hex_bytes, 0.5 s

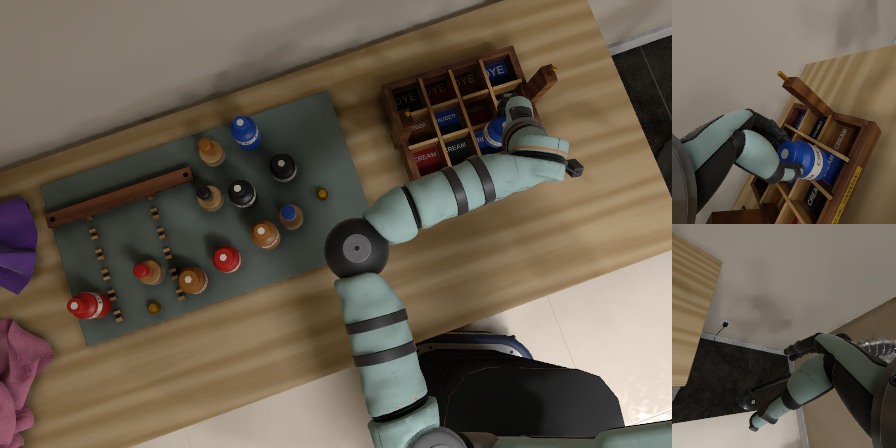R 763 926 93, 0 100 0, 31 0 95, 81, tips 13 -10 103, 18 89 104, 3 90 105. L 293 1037 298, -6 100 1, -4 1 -100, 27, tips 12 -18 105, 17 -58 105, 4 -58 105. Base. Camera 1978, 0 99 12, 100 0 0

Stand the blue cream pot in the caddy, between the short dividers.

8008008008008008000008008008008008008008008008007FE80085F8007FB81AD90800800800800800800800800800800800800
